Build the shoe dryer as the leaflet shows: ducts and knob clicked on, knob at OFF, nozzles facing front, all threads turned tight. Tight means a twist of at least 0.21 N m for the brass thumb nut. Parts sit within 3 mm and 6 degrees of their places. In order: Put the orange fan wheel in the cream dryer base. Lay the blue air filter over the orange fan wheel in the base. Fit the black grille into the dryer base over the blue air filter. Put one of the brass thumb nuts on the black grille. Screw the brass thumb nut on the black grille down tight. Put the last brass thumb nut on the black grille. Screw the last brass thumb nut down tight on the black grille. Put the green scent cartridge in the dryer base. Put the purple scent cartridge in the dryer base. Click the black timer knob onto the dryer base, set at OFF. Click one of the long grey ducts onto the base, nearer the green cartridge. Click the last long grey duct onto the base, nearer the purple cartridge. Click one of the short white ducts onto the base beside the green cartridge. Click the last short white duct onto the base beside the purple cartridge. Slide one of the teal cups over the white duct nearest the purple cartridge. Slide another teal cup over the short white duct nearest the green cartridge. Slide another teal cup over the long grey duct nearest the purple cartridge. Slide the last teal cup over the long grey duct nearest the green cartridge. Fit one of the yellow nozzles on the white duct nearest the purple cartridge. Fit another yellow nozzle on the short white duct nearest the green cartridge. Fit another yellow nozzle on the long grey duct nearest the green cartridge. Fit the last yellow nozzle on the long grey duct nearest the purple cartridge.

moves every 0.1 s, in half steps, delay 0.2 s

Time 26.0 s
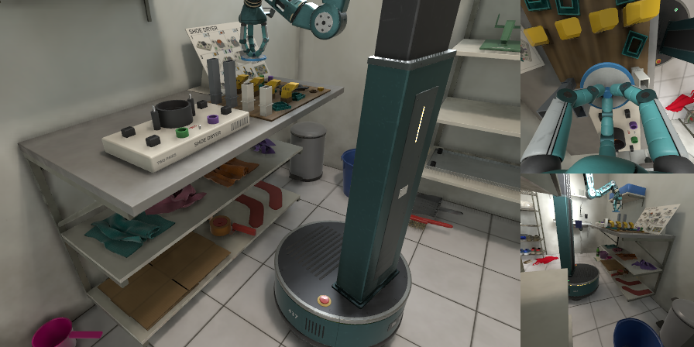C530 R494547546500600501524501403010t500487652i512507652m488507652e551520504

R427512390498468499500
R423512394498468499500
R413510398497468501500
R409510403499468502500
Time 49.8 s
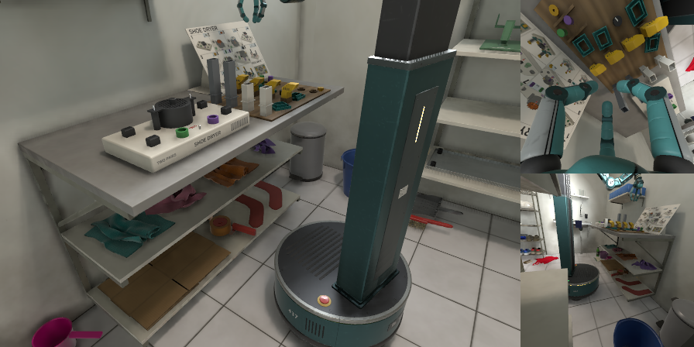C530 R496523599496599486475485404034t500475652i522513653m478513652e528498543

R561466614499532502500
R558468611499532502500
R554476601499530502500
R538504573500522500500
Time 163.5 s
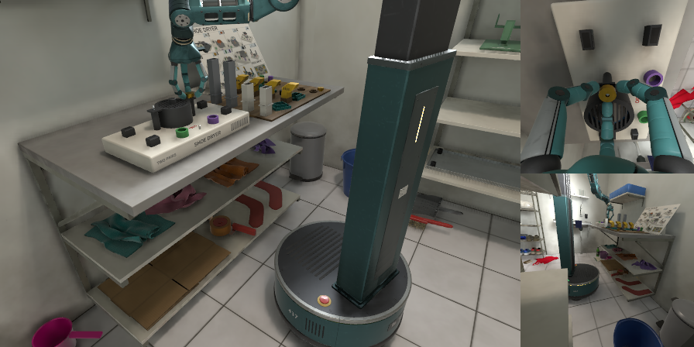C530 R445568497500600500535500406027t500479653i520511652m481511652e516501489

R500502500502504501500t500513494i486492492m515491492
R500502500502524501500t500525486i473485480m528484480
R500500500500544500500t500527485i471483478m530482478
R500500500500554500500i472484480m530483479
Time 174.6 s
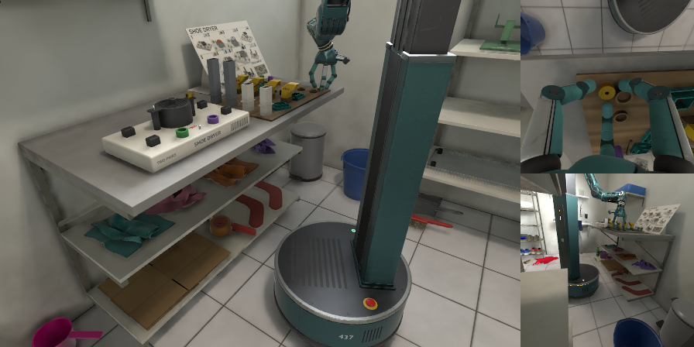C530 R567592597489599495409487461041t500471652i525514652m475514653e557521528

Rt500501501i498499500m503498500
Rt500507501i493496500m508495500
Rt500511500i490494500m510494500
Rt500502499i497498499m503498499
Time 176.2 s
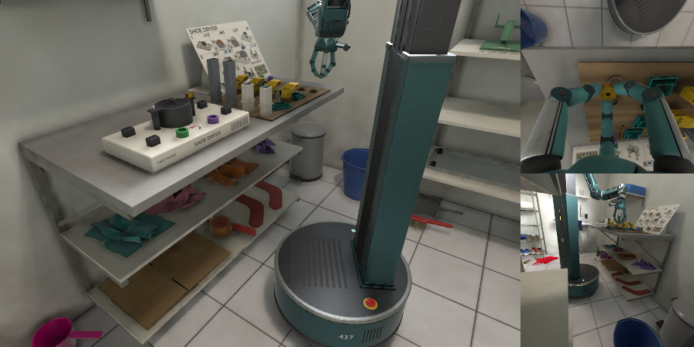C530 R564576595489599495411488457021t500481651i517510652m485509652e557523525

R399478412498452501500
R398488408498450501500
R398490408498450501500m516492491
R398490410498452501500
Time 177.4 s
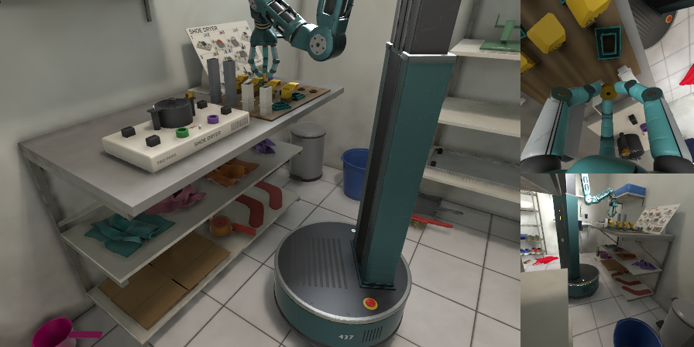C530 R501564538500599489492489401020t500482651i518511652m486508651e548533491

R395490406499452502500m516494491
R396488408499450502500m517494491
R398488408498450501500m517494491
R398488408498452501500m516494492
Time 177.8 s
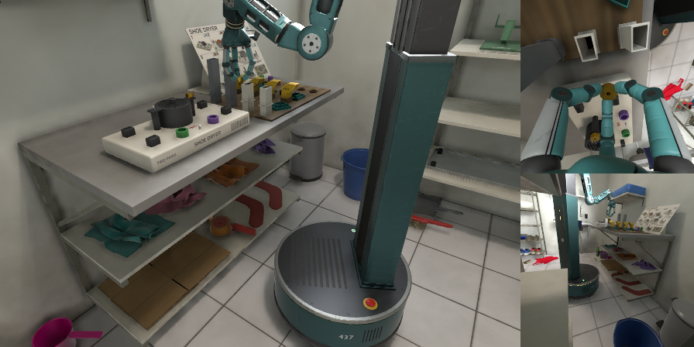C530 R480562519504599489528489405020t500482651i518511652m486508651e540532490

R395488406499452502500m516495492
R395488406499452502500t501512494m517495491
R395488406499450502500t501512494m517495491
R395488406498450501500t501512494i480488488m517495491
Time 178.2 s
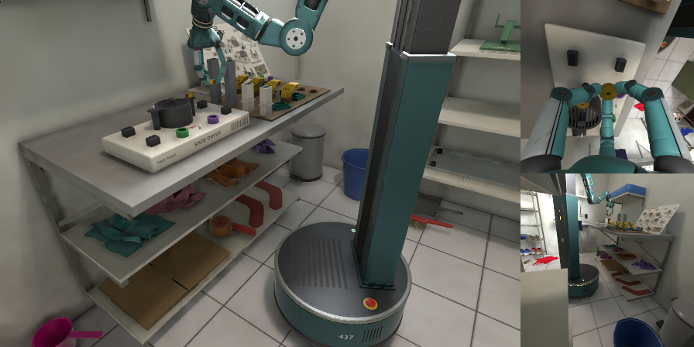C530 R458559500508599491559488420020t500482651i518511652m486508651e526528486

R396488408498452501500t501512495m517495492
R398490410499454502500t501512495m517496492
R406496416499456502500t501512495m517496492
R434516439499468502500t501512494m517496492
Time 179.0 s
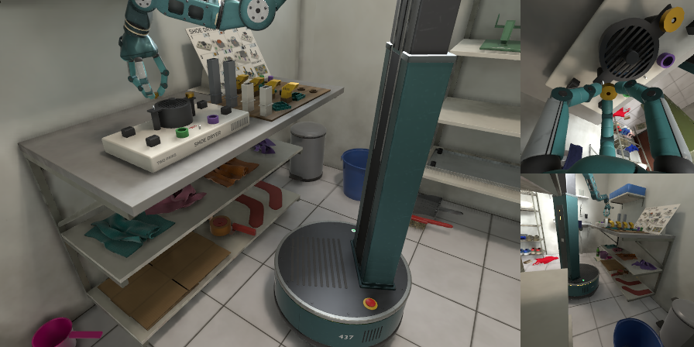C530 R425561469513599496592487464020t500482651i518511652m486508651e499510475

Rt501511494i480488488m517496492
R498502499501500502500t501511495i480488488m516497492
R496508493506500507500t501511495i480488488m516497492
R495514491509500510500t501511495i480488488m516497492
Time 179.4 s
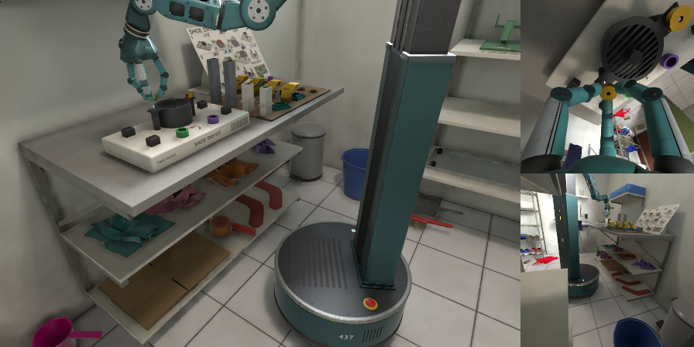C530 R425561469512599496593488465020t500482651i518511652m486508651e499510475

R498516492508500508500t501511495i480488488m516497493
R499516496t501511495i480488488m516497493
R500518500t501511495i480488488m516497493
R501516502t501511495i480488488m516497493
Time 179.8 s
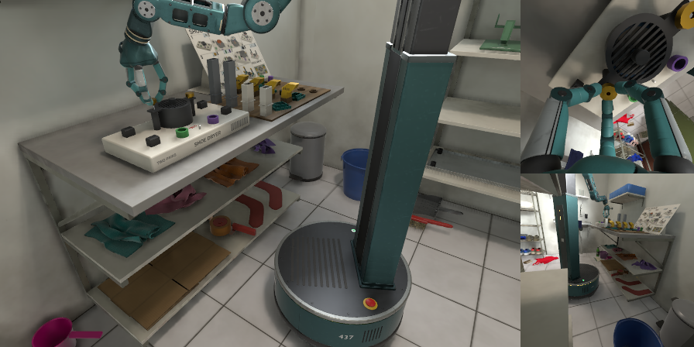C530 R424564468506600501593494464020t500482651i518510652m486508651e501512473

Rt501506498i485491492m510500497
Rt501506498m510500497
R498500501t501508497i481489489m512499495
R498502501t501507497m511500496
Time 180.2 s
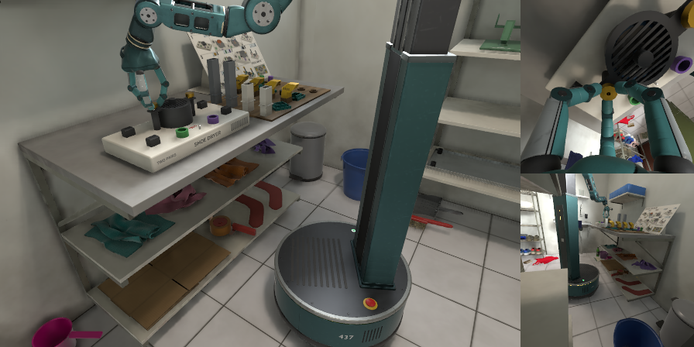C530 R424567468506600501593494464021t500482652i518511652m485509652e501512473

Rt501506497i482489490m511500496
Rt501505498i486492493m508499497
Rt500502499i495497498m503500499
Rt500499500i501500500m499500500
hold
Rt500498500i501501500m498501500
Rt500497500i501501500m498501500
Rt500494500i504503499m493504500
Rt500493500i506503499m493504500
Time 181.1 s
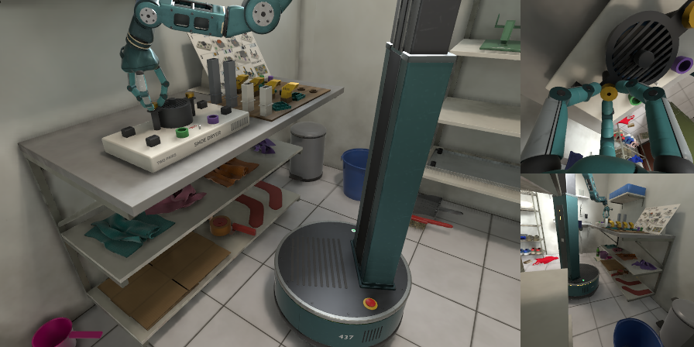C530 R424567468506600501593494464026t500480652i521512653m483510652e501512473

Rt500494501i504502500m494504500
hold
hold
Ri499500500
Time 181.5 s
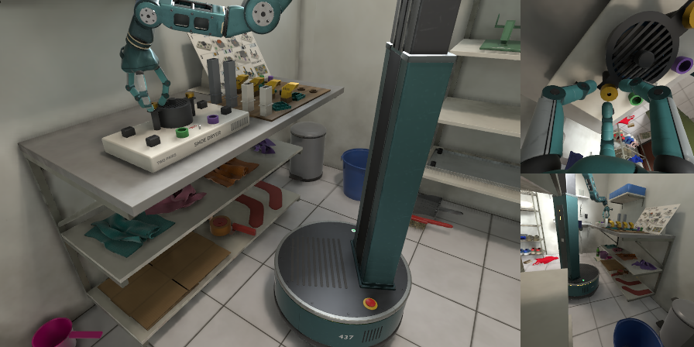C530 R424567468506600501593495464040t500472652i525515652m476514652e501512473

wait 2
R501496502496488493500
R499490502492478486500
R497488505491472482500
R497490505491474482500
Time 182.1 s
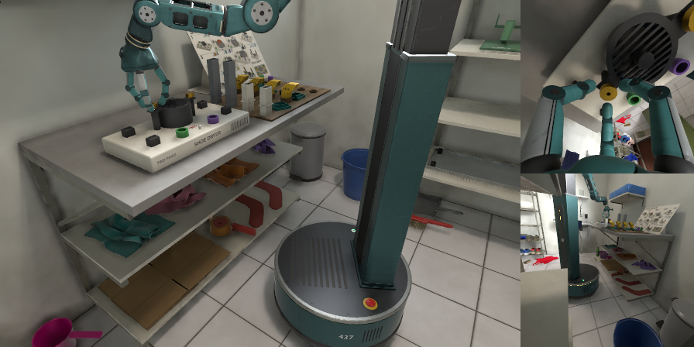C530 R424566468510600500595491470041t500472653i525514652m475514652e501512473

R499494502492484488500
hold
hold
R502498499
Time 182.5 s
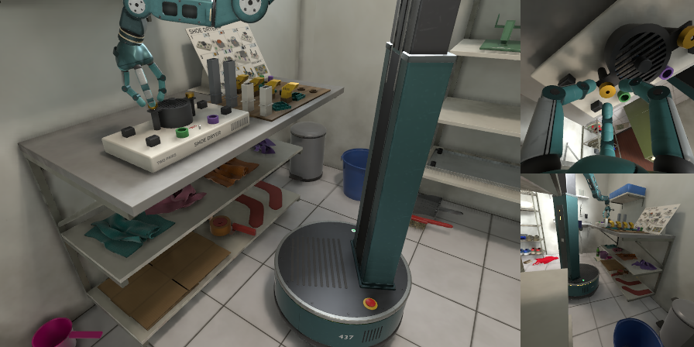C530 R424565469521598496597479485041t500472652i525514652m475514652e495506475

hold
hold
R500508500t500503500i498499500m502499500
R500514500502500499500t500509500i493496500m506496500
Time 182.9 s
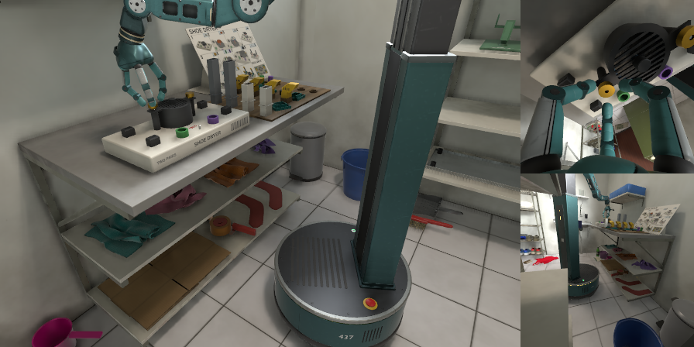C530 R424564469521598496597479485041t500472653i525514652m475514652e495506476

R500512500t500506500i495497500m505497500
Rt500505498i494496498m506497498
Rt500502500i499499500m501499500
R500500500500508500500t500504501i497498501m503498501
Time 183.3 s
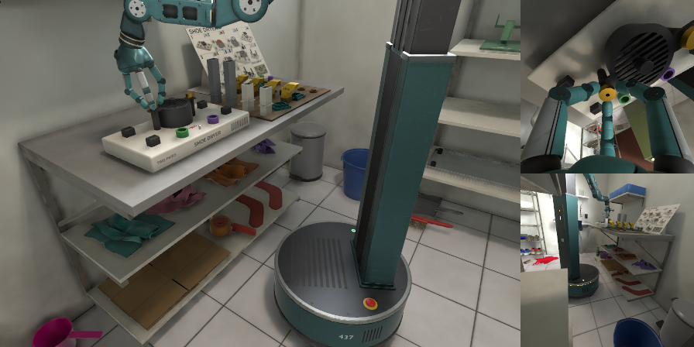C530 R424567469521598497597479485028t500478652i520512652m480511652e494506475

R501502502500548500500t500502499i496498499m503498499
R501502504500592500500t500507496i490494495m510494495
R503500503500616500500t500511494i485491491m515491491
R503500503500620500500t500513494i484491491m516491491
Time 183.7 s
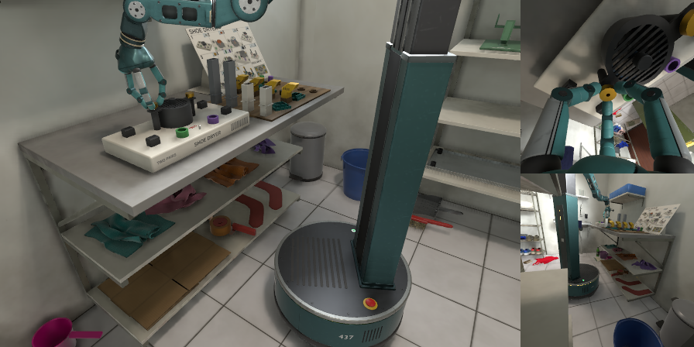C530 R424567469520598492590479462024t500480652i518510652m482510652e494505475

R502498501500620500500t500512494
R502498501502620499500
R504498499502620499500
R501498498500620500500
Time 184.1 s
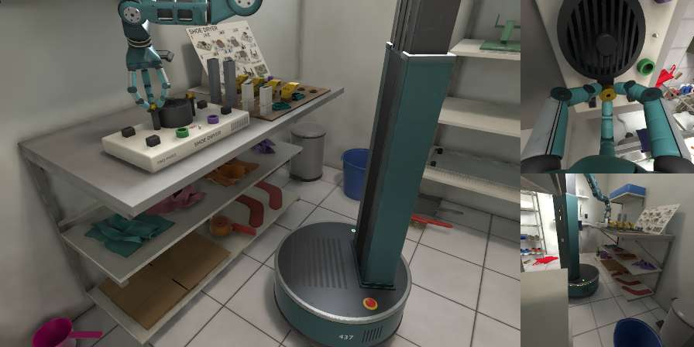C530 R424567469506598480528479406021t500482651i517510651m483510651e491502474

R501498498500618500500
R501498498500618500500
R501498496500620500500
R499498496498620501500
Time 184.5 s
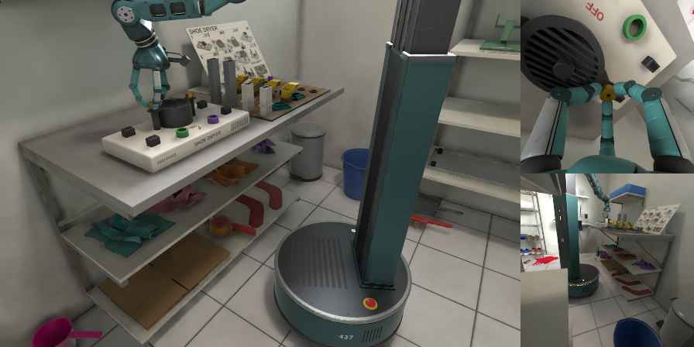C530 R424567469488598483445479419021t500482651i517510651m484509651e486495473

R499498496498620501500
R497498497498620501500
R495498497498620501500
R495498497499620502500
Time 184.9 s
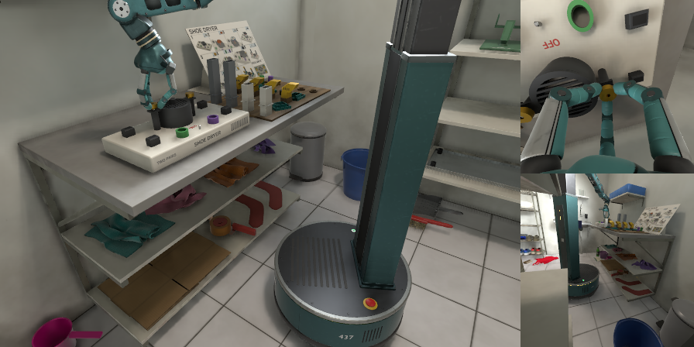C530 R425567469479598499403479491021t500482651i517510651m484509651e483489474

R493498498499620502500i485490491m514491492
R493498498497620503500
R494498500499622504500i485490491m514491492
R492498500499622504500i485490491m514491492
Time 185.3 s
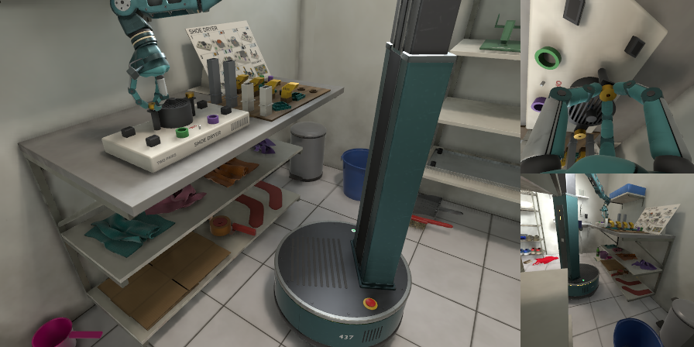C530 R425567468487598516431479569021t500482651i517510651m484510651e484492476

R492498502499622504500i485490491m514491492
R493498504499622504500i485490491m514491492
R493498504499620504500i485489491m514491492
R495498505499620504500i485489491m514491492
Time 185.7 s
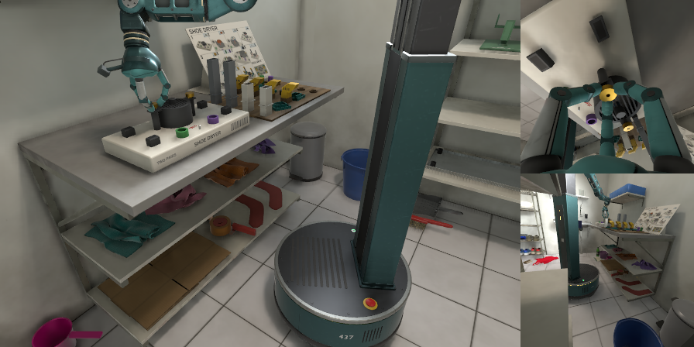C530 R424567468504598522510478597021t500481651i517510651m484509651e489500478

R495498505501620504500i485489491m514491492
R495498505501612504500i486489491m513491492
R497498505501572504500i486489491m514491492
Ri486489491m514491492
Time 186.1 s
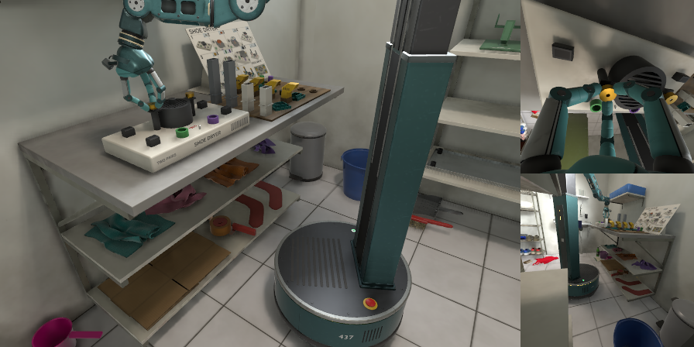C530 R424567468519598512581478554021t500481651i517510651m483510651e493505477

R499498502501504502500i486489491m514490492
Ri486489491m514490492
Rt500509496i489491493m510493494
R499496502t500503499i496497498m504497498
Rt500499500i501500500m499500500
R499496502t500499500
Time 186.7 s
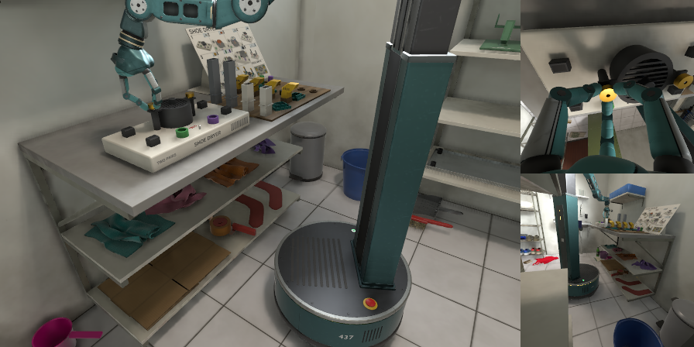C530 R424567468519598507591479535022t500481651i517510651m483510651e495506477

R501494502500492500500t500498500i501501500m499501500
R502492499502452499500t500498500i502501500m499501500
R501488498502406499500t500496500i503502500m498501500
R501492498499384498500
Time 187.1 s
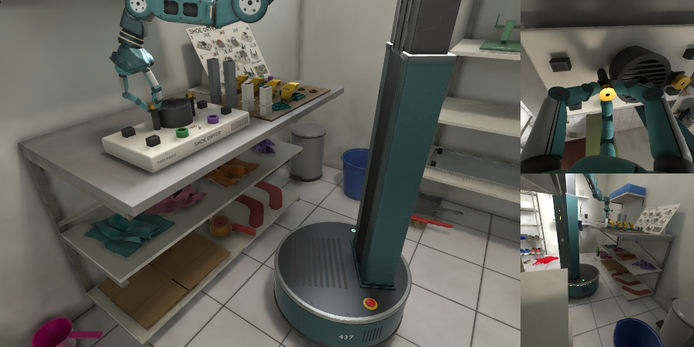C530 R424566469519598509589479541027t500479652i518511652m481511652e495506477

R501498498498382499500t500497500i503502500m497502500
R501500498498380501500t500497500
R502498499500380500500t500498501i502501501m498501501
R502500501500380500500t500498501i502501501m498501501
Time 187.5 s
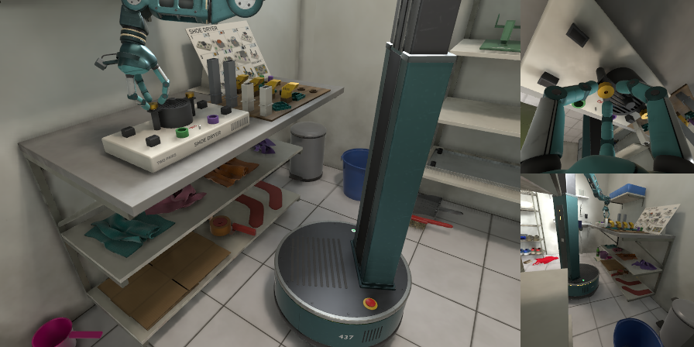C530 R424565468506598520529479593034t500475652i522513652m478513652e492503478

R502500499499382498500
R502500501499380498500
R502498501499380498500
R502500501499380498500
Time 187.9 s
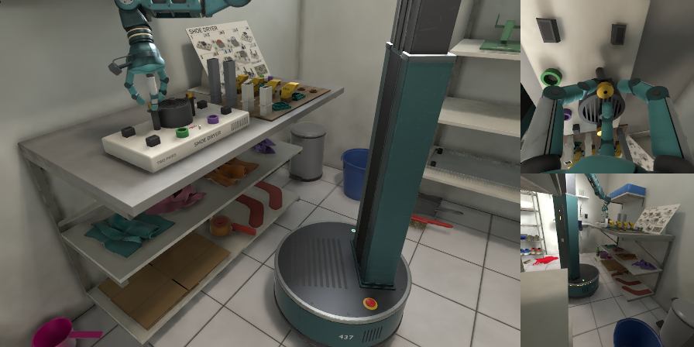C530 R424565468488598518446478581038t500473652i524514652m476514653e487497478

R501498502500380500500
R501498502500382500500
R501500502502382499500
R501500502502380499500
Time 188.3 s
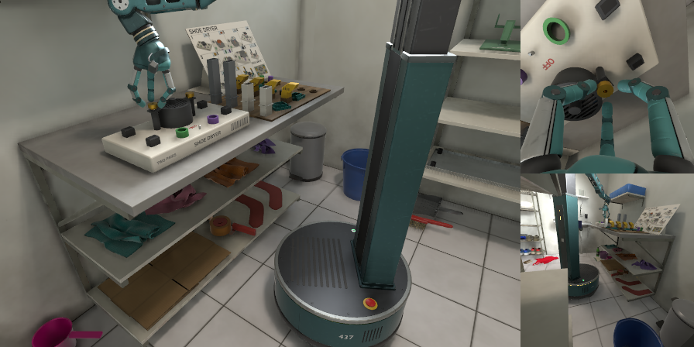C530 R424565469479598502403479509038t500472652i524514653m476514653e483491476

R498500501500380500500
R498500501500380500500
R498500501502380499500
R498500501502380499500
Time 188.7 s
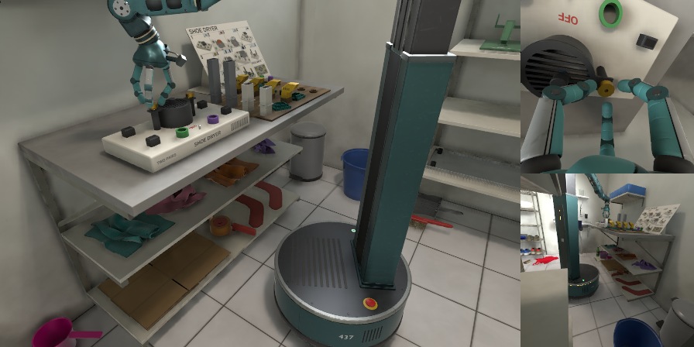C530 R424565469485598485431479431038t500472652i524514653m476514653e484492474

R498500499500380500500
R498500499500380500500
R498500499501382502500
R498500499501382502500
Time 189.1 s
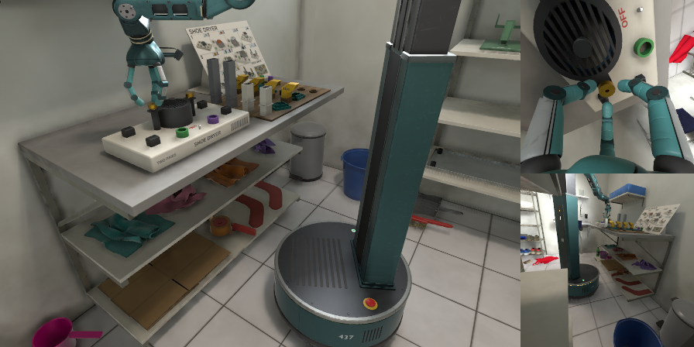C530 R424565469503598479511479403038t500472652i524514653m476514653e489498473

R499502498500380500500
R499500498500380500500
R499500498501390502500
R500500500501432502500
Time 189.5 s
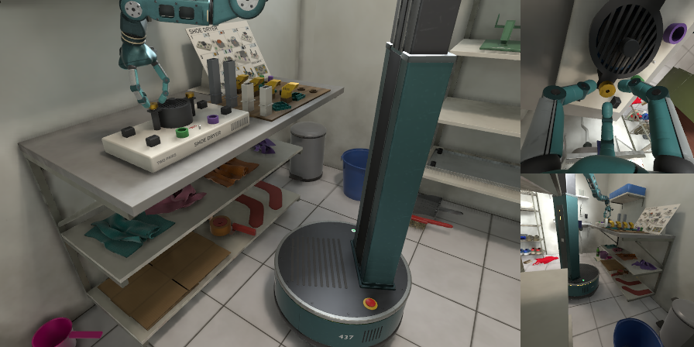C530 R424565468518598489582479447038t500472652i524514653m476514653e493504474

R501500502500474500500
hold
hold
R501506502t500503500i498499500m503498500
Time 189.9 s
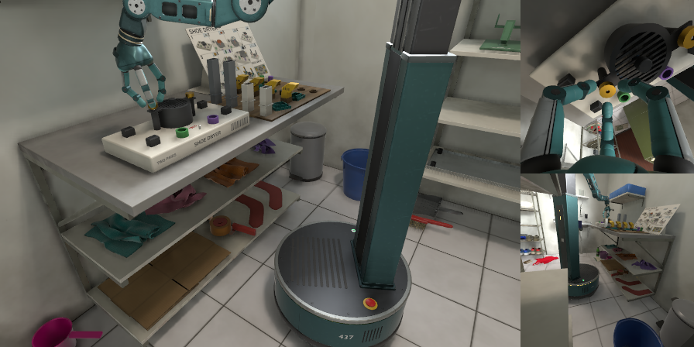C530 R424565468521598498597479485038t500472652i524514653m476514653e494506475

R501512502t500508500i493496500m505497500
R501510502t500505500i496497500
Rt500505500i495497500m505497500
Rt500504500i496497500m505497500
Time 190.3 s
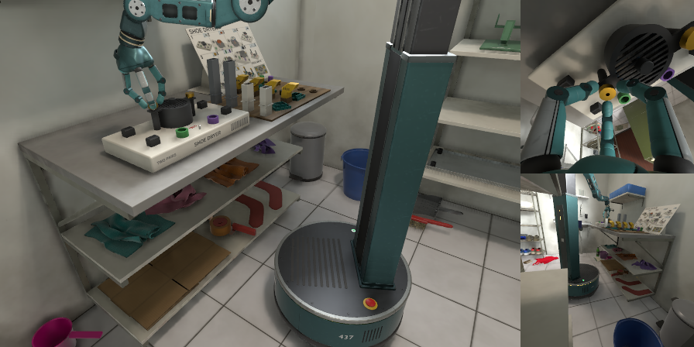C530 R424566469521598497597479485033t500476653i522513653m478512653e494506475

R500500500498508501500t500502499i496498498m504498498
R502502501498550501500t500506497i491495495m509495495
R503502503500594500500t500510495i485492492m515492492
R501500504502616499500t500512494i485491491m517490490
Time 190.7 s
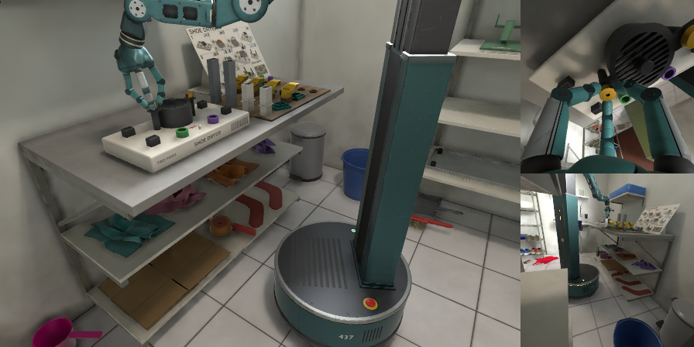C530 R424567469520598495595479479024t500480652i518510653m481511653e494506476

R501500502500620500500t500513494i483490491m518490490
R501500502500620500500t500513494
R502498501500620500500
R502500499499618498500
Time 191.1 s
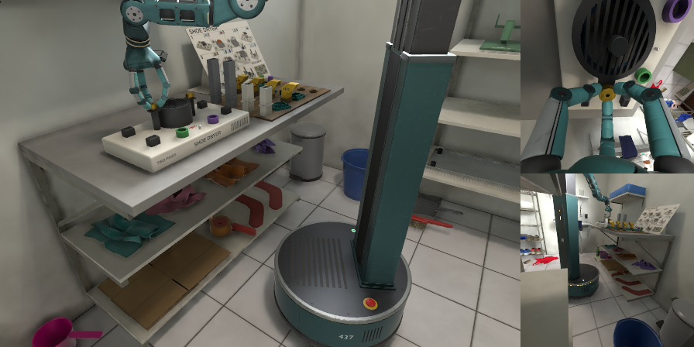C530 R424567469512598483557479421022t500482651i516510652m483510652e493504474

R500500500499618498500
R500498500499620498500
R499500498499622498500
R499500498500620500500
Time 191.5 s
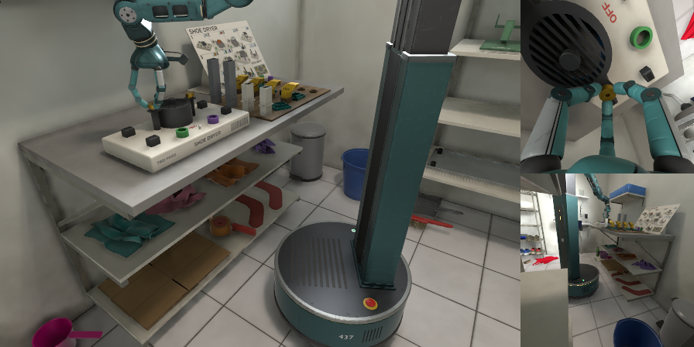C530 R424567469492598480465479409022t500482651i517510652m483510652e488497473

R499498498500620500500
R499500498498620501500
R498500499496620501500
R498500499496620501500
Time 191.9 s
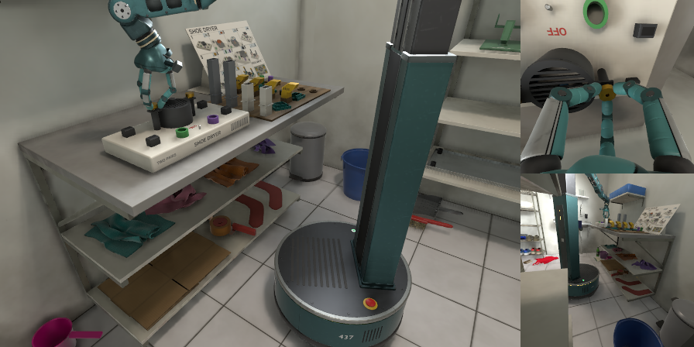C530 R425567469480598495407479470022t500481651i517510652m483510652e483490474

R496500499498622501500
R496500499498622501500
R494500500496622501500
R494500502497620503500
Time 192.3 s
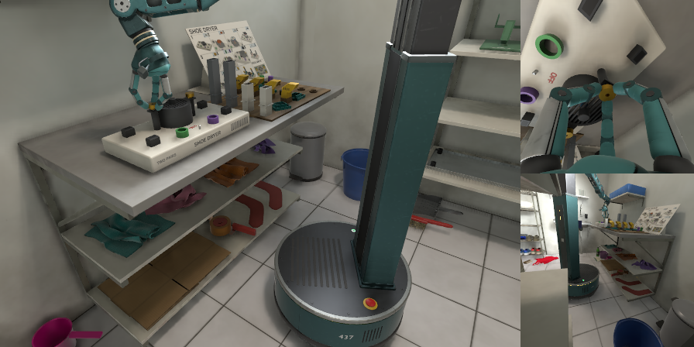C530 R425567468483598513418479553022t500481652i516509652m483510652e484491476

R494500502499620502500i484490491m516490491
R494500502499620502500
R495500504499622502500i485490491m516490491
R495500504499620502500i485490491m516489491
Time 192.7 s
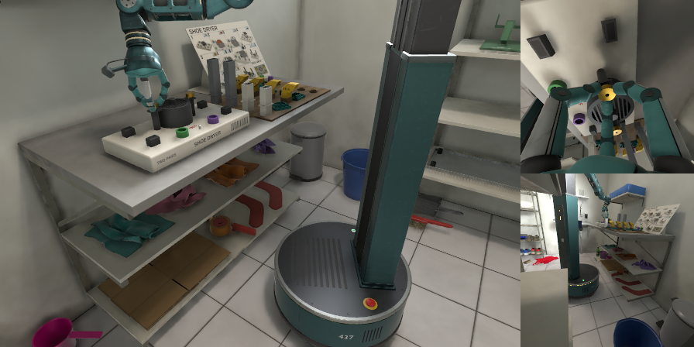C530 R424567468498598522489478597022t500481652i516509652m483510652e488498478

R497500503501620502500i485490491m515489491
R497500505501620502500i485490491m516489491
R497500503501612502500i485490491m515489491
R497500503501570504500i485490491m516489491
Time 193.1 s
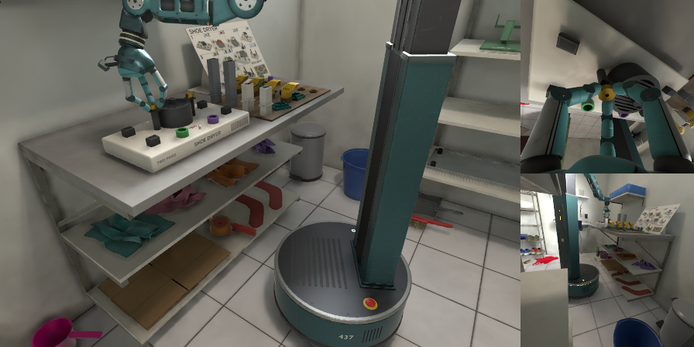C530 R424567468516598515568478570022t500481652i516509652m483510652e492504478

R498498501501526504500t500514493i485489491m516489491
Ri485489491m516489490
R498500501500500500500t500512495i488491493m513490493
Rt500507497i493494496m508494496
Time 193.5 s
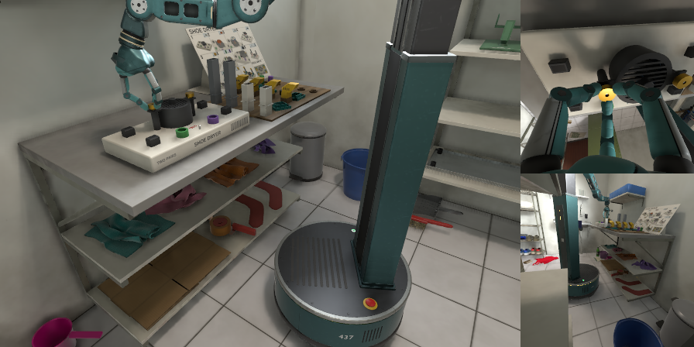C530 R424567469519598507591480535021t500481651i516509652m483510652e495506477

R498498501t500502499i497498499m503498499
R498498501t500499500i500500499m500500499
Rt500499500i501500500m499500500
R500496500500492500500t500498500i501501500m499500500
R501492498500452500500t500498500i501501500m499501500
R501488498500406500500t500495500i505503500m496502500
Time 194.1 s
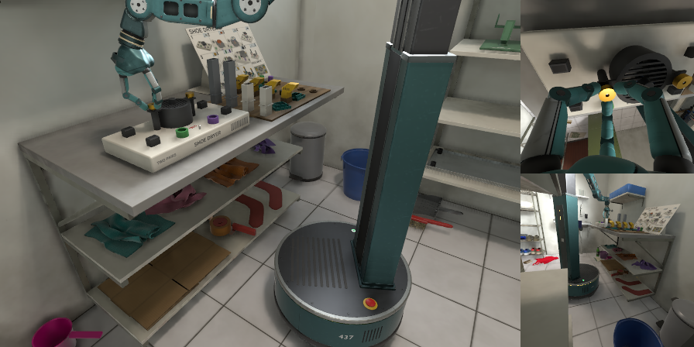C530 R424567469519598507591479536026t500479652i518510652m480511653e495506477

R501492498500384500500t500495500i505503500
R501496498500380500500
R504500499500380500500t500498501
R502500499500382500500
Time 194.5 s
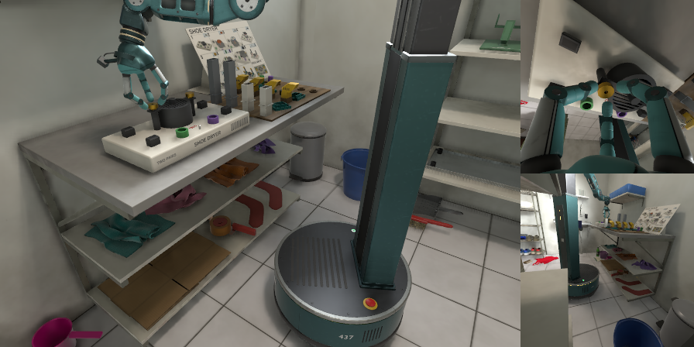C530 R424565468510598518549479585035t500474652i522513652m477513653e493504478

R502500499499382498500
R502498501499380498500t500499500i501500500
R502500501500380500500
R502500501500380500500
